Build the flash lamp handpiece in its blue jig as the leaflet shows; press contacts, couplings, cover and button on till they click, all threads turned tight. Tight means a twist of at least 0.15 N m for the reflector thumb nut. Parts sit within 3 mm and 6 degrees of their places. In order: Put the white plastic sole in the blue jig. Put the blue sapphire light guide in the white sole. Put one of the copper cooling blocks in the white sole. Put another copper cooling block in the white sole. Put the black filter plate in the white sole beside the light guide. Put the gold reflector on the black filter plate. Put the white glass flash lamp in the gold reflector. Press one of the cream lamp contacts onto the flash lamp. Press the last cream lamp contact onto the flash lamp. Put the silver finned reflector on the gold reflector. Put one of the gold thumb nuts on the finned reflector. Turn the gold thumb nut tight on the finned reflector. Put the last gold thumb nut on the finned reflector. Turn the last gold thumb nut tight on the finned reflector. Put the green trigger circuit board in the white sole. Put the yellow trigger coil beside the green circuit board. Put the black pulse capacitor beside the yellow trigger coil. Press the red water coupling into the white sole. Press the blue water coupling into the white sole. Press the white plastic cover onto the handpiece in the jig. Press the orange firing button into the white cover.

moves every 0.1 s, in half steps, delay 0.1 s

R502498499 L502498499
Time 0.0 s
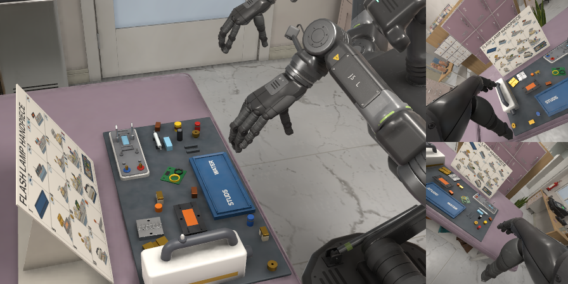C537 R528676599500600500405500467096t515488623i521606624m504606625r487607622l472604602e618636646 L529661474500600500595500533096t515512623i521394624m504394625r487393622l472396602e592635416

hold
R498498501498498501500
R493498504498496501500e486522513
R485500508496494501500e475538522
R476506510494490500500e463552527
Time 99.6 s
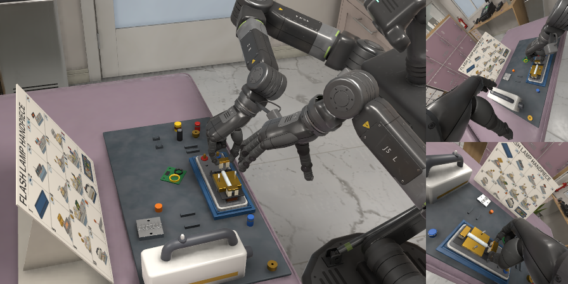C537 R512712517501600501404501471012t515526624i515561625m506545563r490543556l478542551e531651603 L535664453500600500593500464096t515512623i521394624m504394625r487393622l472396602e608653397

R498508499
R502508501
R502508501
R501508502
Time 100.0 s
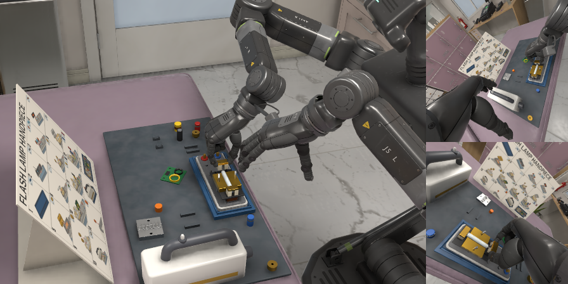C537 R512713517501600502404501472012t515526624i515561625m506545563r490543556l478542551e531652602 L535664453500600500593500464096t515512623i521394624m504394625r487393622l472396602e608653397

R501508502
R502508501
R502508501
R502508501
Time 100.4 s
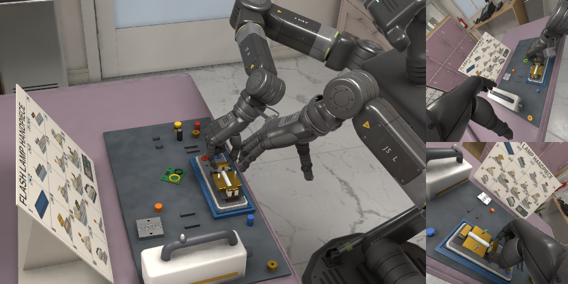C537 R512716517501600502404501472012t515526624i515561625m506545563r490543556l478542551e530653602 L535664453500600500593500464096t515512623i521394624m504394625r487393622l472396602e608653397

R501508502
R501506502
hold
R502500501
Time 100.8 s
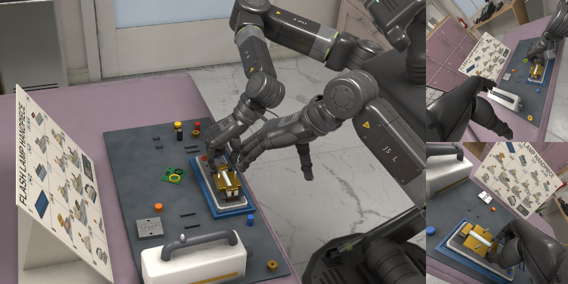C537 R512717517501600502404501472012t515526624i515561625m506545563r490543556l478542551e530654602 L535664453500600500593500464096t515512623i521394624m504394625r487393622l472396602e608653397

hold
hold
R502504501
R502510499
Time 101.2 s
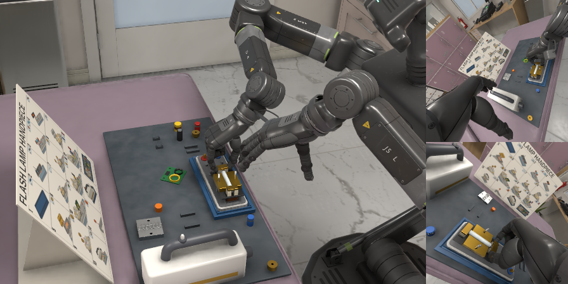C537 R512717517500600502404501472012t515526624i515561625m506545563r490543556l478542551e530654602 L535664453500600500593500464096t515512623i521394624m504394625r487393622l472396602e608653397

R502514499
R502516501501500498500
R501518502
R501518502
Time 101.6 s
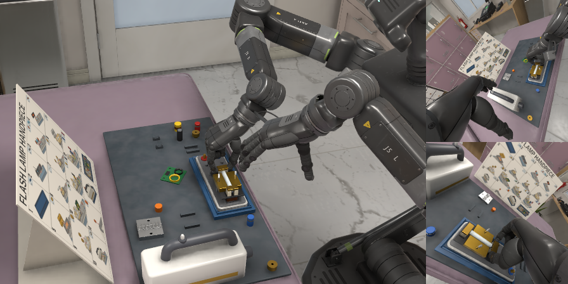C537 R512718517500600501404501472012t514526624i515561625m506545563r490543556l478542551e530655602 L535664453500600500593500464096t515512623i521394624m504394625r487393622l472396602e608653397

hold
R501514502
R501506502
R503498503e501494496
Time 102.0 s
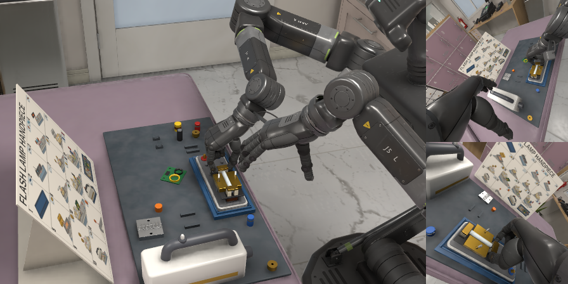C537 R512718517501600501404501472012t514526624i515561625m506545563r490543556l478542551e530655602 L535664453500600500593500464096t515512623i521394624m504394625r487393622l472396602e608653397

R504496501e501494498
Re501494498
hold
hold
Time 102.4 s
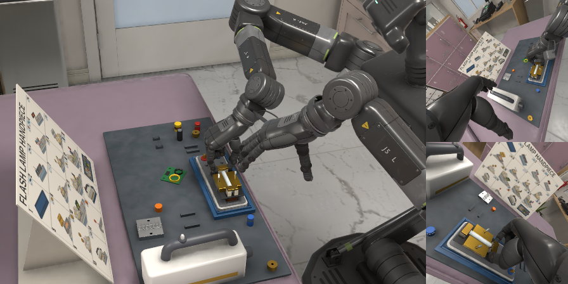C537 R512718517501600502404502472012t514526624i515561625m506545563r490543556l478542551e530653601 L535664453500600500593500464096t515512623i521394624m504394625r487393622l472396602e608653397

hold
Rt501511498i502489497
Rt500499500i500499500
Ri500501500
Rt500498500i500501500
R503498503t500498500i500501500
R504492501t500497500i500502500
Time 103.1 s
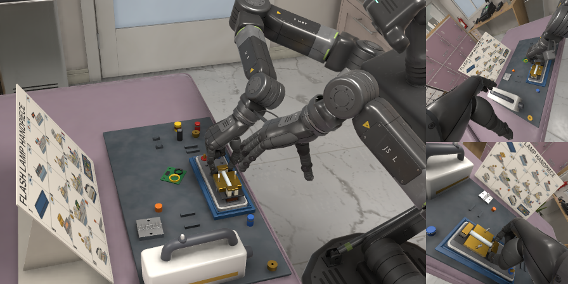C537 R512718517501600502404502472016t514524624i515564626m506545563r490543556l478542551e530653601 L535664453500600500593500464096t515512623i521394624m504394625r487393622l472396602e608653397

R501468498499496502500t501493500i500511499m500499504r500498504l500498502
R492448492499488502500t501488500i500519499l501498503
R467454470499464504500t501484500i500520500m500499508r500498507l501498506
R442478447500436508500t500482500i500518500m500499507
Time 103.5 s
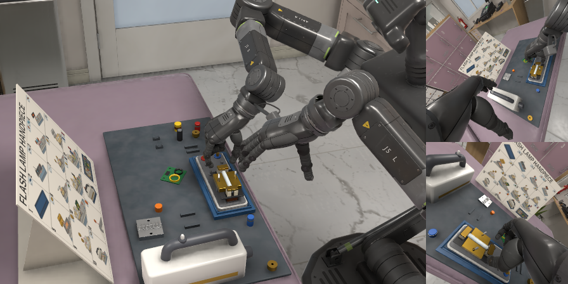C537 R510710514500600502408500462035t515512624i515581625m506544567r490541560l479540554e531651603 L535664453500600500593500464096t515512623i521394624m504394625r487393622l472396602e608653397

R424502429499418510500t500485500i500513500m500500506r500500503e488522484
R419512426501412513500t500492500m500500504r500500502l500500502e483524470
R422514429501418513500r500500502l500500502e481522457
R430512437501426513500e479528448
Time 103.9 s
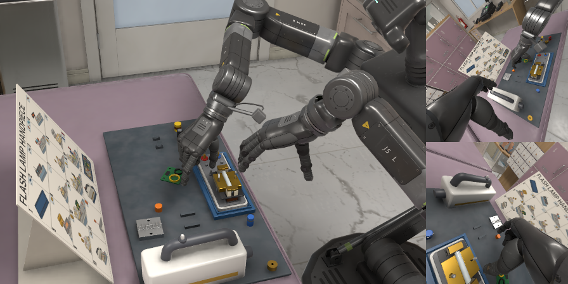C537 R494712500492600501443496418055t515498624i515594625m506543574r490541564l479539558e528655597 L535664452500600500593500464096t515512623i521394624m504394625r487393622l472396602e608653397

R436512441501430513500r500500502e477538440
R438512441503430513500l500500501e476558429
R438512441504432514500e477576411
R441516444507436512500e483578396
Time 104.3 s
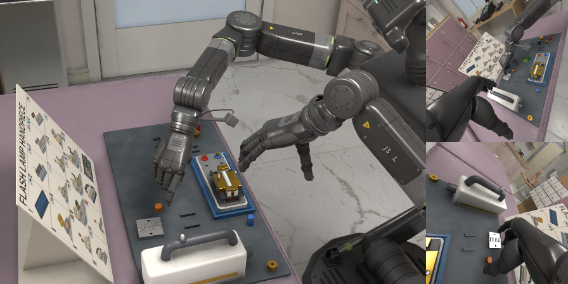C537 R481714488485599498487496401055t515499624i515594625m506543574r490541566l479539560e524665583 L535664453500600500593500464096t515512623i521394624m504394625r487393622l472396602e608653397

R447524450507442510500e496560387
R455532459506450510500
R472538474502468509500
R488546490501484504500
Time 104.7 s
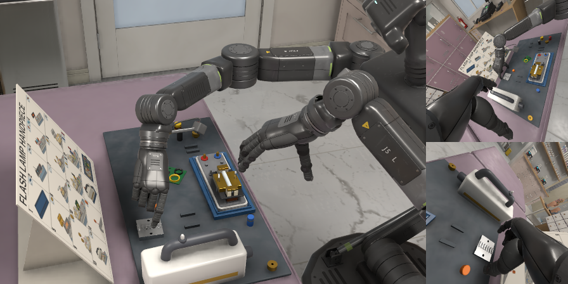C537 R472721479481598496521500402055t515499624i515594625m506543574r490541566l479539560e524675562 L535664452500600500593500464096t515512623i521394624m504394625r487393622l472396602e608653397

R498532501501496502500
hold
R501498502
hold
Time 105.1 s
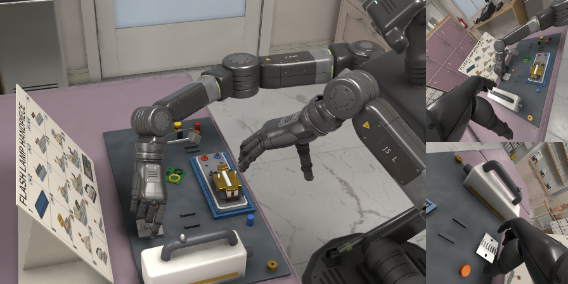C537 R471725479480598496523501403055t515499624i515594625m506543574r490541566l479539560e524677561 L535664452500600500593500464096t515512623i521394624m504394625r487393622l472396602e608653397

hold
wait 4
R501506504t500504500i500494500
R501516504498500501500
R503528505t500504500i500494500
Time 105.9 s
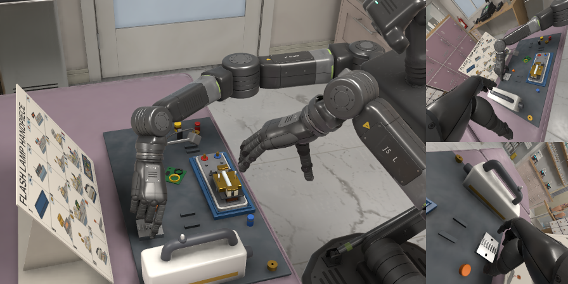C537 R471727479479598495523500403050t515502625i515590625m506543574r490541566l479539560e524678561 L535664452500600500593500464096t515512623i521394624m504394625r487393622l472396602e608653397

R503530503t500504500i500494500
R501520502t500504500i500494500
R502506501500498500500t500504500i500495500
Rt500504500i500495500
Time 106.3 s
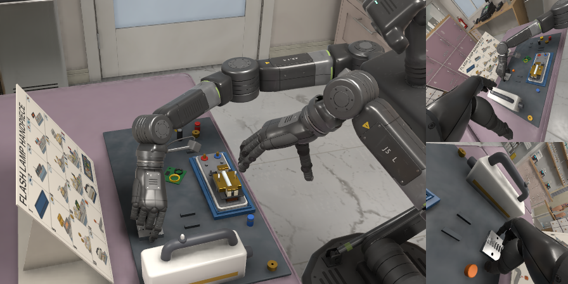C537 R471731479479598495523500403042t515506625i515583625m506543574r490541566l479539560e524681562 L535664452500600500593500464096t515512623i521394624m504394625r487393622l472396602e608653397

R503496503500500500500t500504500i500495500
Rt500504500i500495500
Rt500504500i500501500
R501498502t500504500i500502500
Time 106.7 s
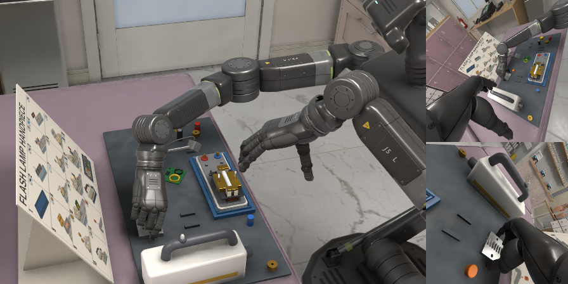C537 R471731479479598495523500403036t515510625i515580625m506543574r490541566l479539560e524681562 L535664452500600500593500464096t515512623i521394624m504394625r487393622l472396602e608653397

Rt500501500i500497500
Rt501506499i501490499m500500498r500500498l500500498
Rt501512499i501485498m500500497r500500497l501500497
Rt501514499i501486498m500500497
R503492503t500516499i501485498m500500497r500500497l501501497
R503462503500502500500m500500497r500500497
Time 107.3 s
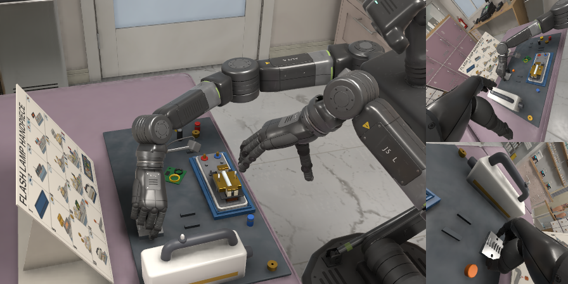C537 R471731479479598495523500403034t515511624i515577625m506543572r490541563l479539557e524681562 L535664452500600500593500464096t515512623i521394624m504394625r487393622l472396602e608653397

R507430504500506500500m500500497l500500498e497460512
R525414515499524498500m500500497r500500497l500500498
R544420529499542496500
R560434539498556493500t501515498m500500497r500501497l500501498
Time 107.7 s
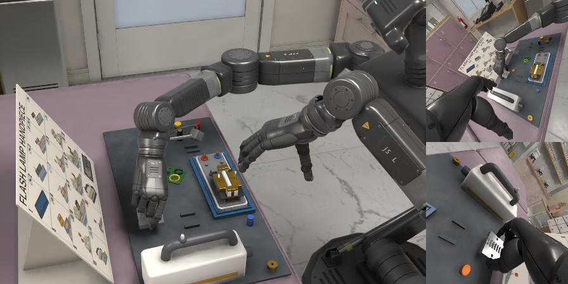C537 R474719481480598497513500401033t515512625i515578625m507543568r490541560l479540554e523672571 L535664452500600500593500464096t515512623i521394624m504394625r487393622l472396602e608653397

R567442542498562493500
R573452545498568493500m500500497r500501498l500501498e516424571
R575456544500572494500
R576466546502574494500m500501498r499501498
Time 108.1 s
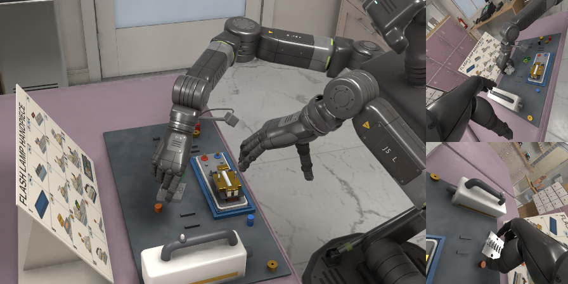C537 R487708490483599504470499405033t515512624i515578625m507543564r490542557l478541552e525657587 L535664453500600500593500464096t515512623i521394624m504394625r487393622l472396602e608653397

R576482546503574497500
R574496546504572499500
R575504544504572501500
R568508540506568502500e506464471
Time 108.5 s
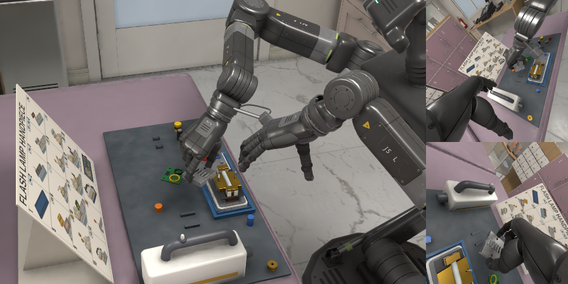C537 R502705499489599512428500431034t515512624i515578625m507544563r490542556l478541551e528648589 L535664452500600500593500464096t515512623i521394624m504394625r487393622l472396602e608653397

R562508538506562502500
R550508530508550502500
R539508523506538502500
R527508516504524501500
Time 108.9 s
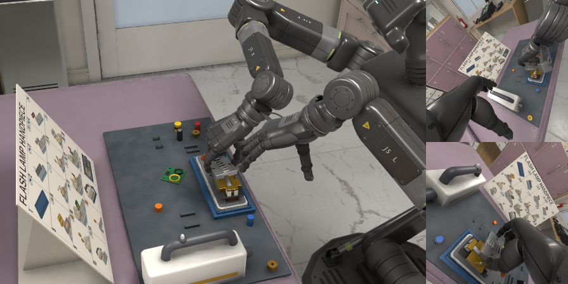C537 R513707506492598519407500464034t515512624i515578625m507544563r490542556l478541551e529643583 L535664452500600500593500464096t515512623i521394624m504394625r487393622l472396602e608653397

hold
R503500503502502499500
hold
R502498501
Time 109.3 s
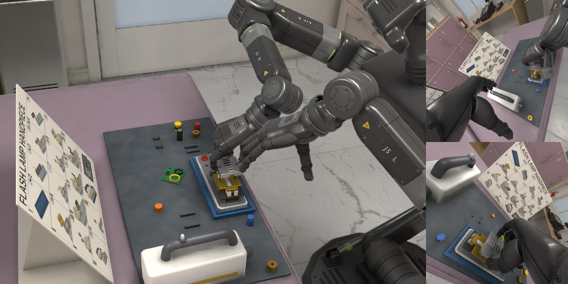C537 R515708508494598521404500471034t515512624i515578625m507544563r490542556l478541551e529643582 L535664452500600500593500464096t515512623i521394624m504394625r487393622l472396602e608653397

hold
hold
R502498501
hold
R502498501
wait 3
R499500502
R499502502498502501500
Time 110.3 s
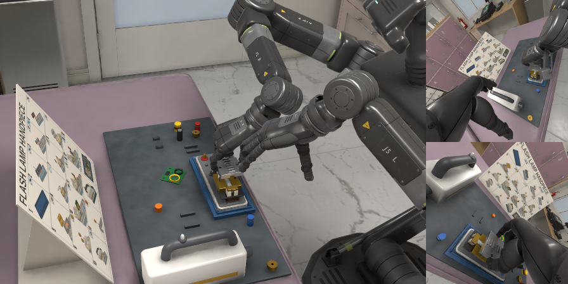C537 R515708508494598521404500471034t515512624i515578625m507544563r490542556l478541551e529643582 L535664452500600500593500464096t515512623i521394624m504394625r487393622l472396602e608653397

R499506502
R500506500
R502508501
R502508501
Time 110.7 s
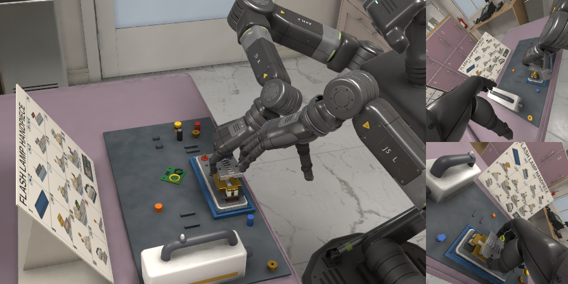C537 R515710507494598520404500472034t515512624i515578625m507544563r490542556l478541551e529644581 L535664452500600500593500464096t515512623i521394624m504394625r487393622l472396602e608653397

R501508502
R501508502
R501508502
R502508501
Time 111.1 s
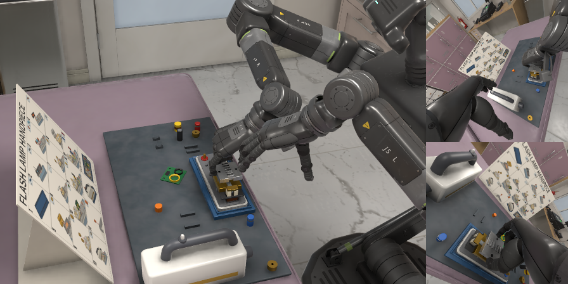C537 R515712508493598520404499472034t515512624i515578625m507544563r490542556l478541551e528645581 L535664452500600500593500464096t515512623i521394624m504394625r487393622l472396602e608653397

R502508501
R502508501
R501508502
R501508502
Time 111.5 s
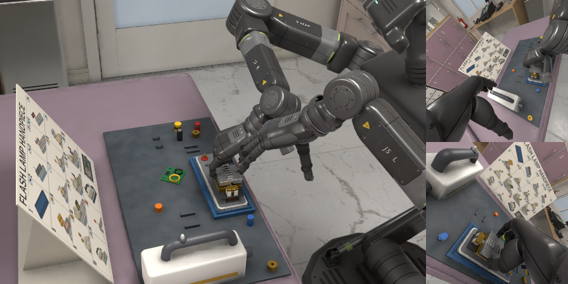C537 R515714507494598520404500472034t515512624i515578625m507544563r490542556l478541551e528647581 L535664452500600500593500464096t515512623i521394624m504394625r487393622l472396602e608653397

R501508502
R502508501e500500494
R502504501
hold
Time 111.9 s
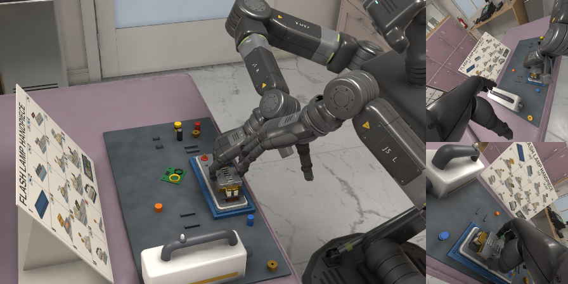C537 R515716507493598520404499471034t515512624i515578625m507544563r490542556l478541551e528646580 L535664452500600500593500464096t515512623i521394624m504394625r487393622l472396602e608654397

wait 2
Lr500502501
Li501500500m501500500r500525500l501510505
Li502500500m502500500r501555484l504540505
Li502500500r502560458l507562484
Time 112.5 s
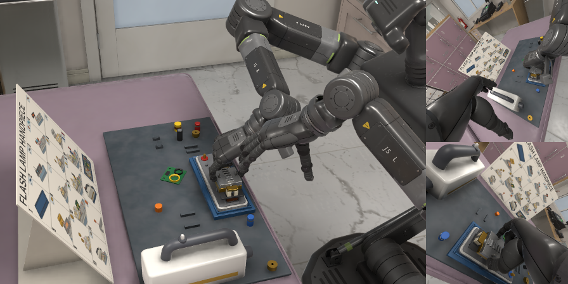C537 R515716507493598520404499471034t514512624i515578625m507544563r490542556l478541551e528646580 L535664452500600500593500464096t515512623i521394624m504394625r487400623l472397603e608654397

Lr502539446l506553457
Ll503525456
Li501500500l500503472
Lr500500496l500500493
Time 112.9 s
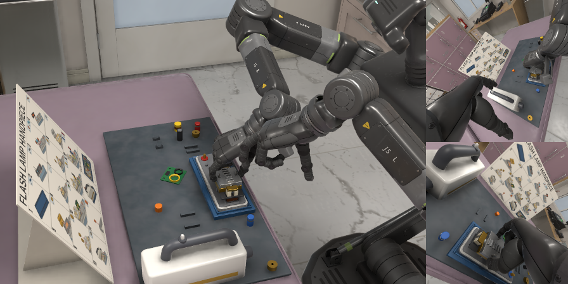C537 R515716507493598520404499471034t514512624i515578625m507544563r490542556l478541551e528647580 L535664452500600500593500464096t515512623i523394624m506394625r490460568l479462566e608654397

R501498502 Ll501500498
Ll501500498
Ll501500498
Ll500500499
Ll500499499
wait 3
Rt501513499i502486498m500501500r500501500 Lt500499500i500503501m500501500
R501502502500498500500t500506500i501494500 Lt500494501i500510501m500507500
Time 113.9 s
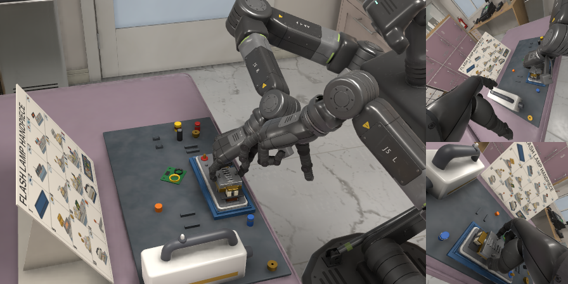C537 R515716507494598520404499471034t515512624i515578625m507545563r490542556l478541551e528646580 L535664452500600500593500464096t515512623i524395624m506394625r490460566l479461560e608654397

Rt500499500i500501500m500499500r500499500 Lt500488501i500515501m500512500
R501502502500500500500t500499500m500499500r500499500 L501502502500496500500t500486501i500512500m500512500
Rt500498500i500502500 L506528502500476500500t500488500i500511500m500512500
R502498501t500498500i500502500 L508560500500454500500t500489500i500511500m500512500
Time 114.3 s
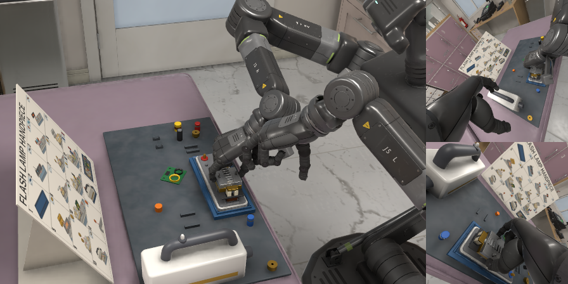C537 R515717508494598520404500471036t514510624i515580625m507544563r490542556l478541551e528647580 L535665452500600500594500466076t515499624i524410625m506406625r490460566l479461560e608654397

Rt500496500i500504500 L513590499500432500500t500487500i500512500m500512500
R503492503500498500500i500505500m500499505r500500503l500499501 L515606500500420500500t500488500i500505500m500512500
R498478516495482496500t500499500m500500506r500499504l500498505 L516618500498412499500t500496500i500505500m500505500
R493466531490464491500m500500506r500499507l500499504 L514620502498416499500t500497500m500505500e461518514
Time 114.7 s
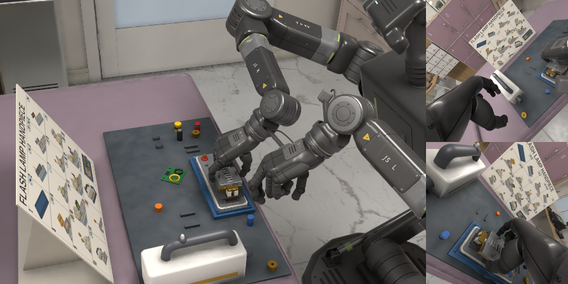C537 R515716508494598520405500470042t514507624i515584625m507543566r490542558l478541552e528647580 L538684452500600500599500513049t515485624i524421626m506421625r490460566l479461560e610657395

R486464552483440487500m500500506 L512626503500430500500t500498500m500502500e458528515
R483472562477424485500m500500505r500499504l501500502 L508624502500450500500t501483498i499508499m500509498r500500498l500500498e464542511
R482480564476420489500r500500502 L506606502500474500500t500499500i500501500m500501500r501500500l501500500e476546506
R484490558477426494500m500500502r500500502l500500502 L504584501t500502500i500499500e486540504
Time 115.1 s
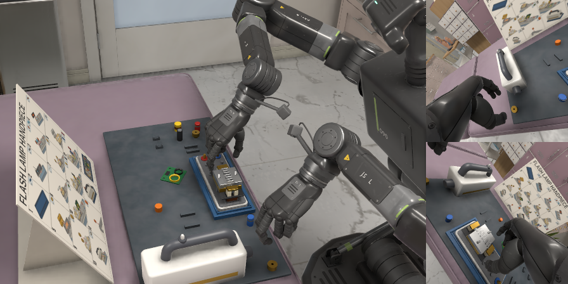C537 R512710517497600506426502433042t514508624i515585625m507543573r490540564l478540556e532650605 L539709452500600500584500554035t516477624i523427625m506427624r490460566l478461559e603662397

R486498550478432498500l500500502 L502566501500498500500r500500501l500500501
R487506548477436500500 L502552499
R487516548479438500500 L502544501
R485522548481438503500l501500501e523570537 L500528500
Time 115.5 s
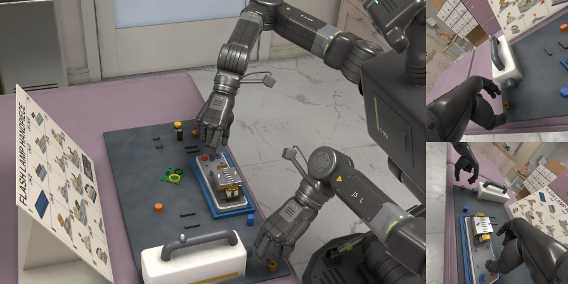C537 R509711528500599488469489406042t514508624i515585625m507543574r490540566l478540559e544664629 L540723452500600500583500556043t515483624i524424625m506424625r490460566l478461560e601671398

R485526548479438507500e514574523 L502514501
R488532544479442509500e512560516
R493536533483456508500
R497532518490474506500
